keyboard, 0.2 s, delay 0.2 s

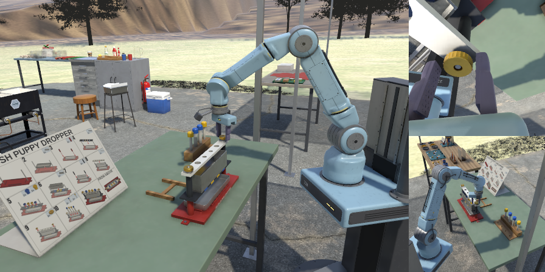R 53 407 1179, 0 100 0, -60 0 80, 43. Camera 596, -1 33 94, 100 2 0

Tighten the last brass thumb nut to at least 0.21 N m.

> a2 s9 q25
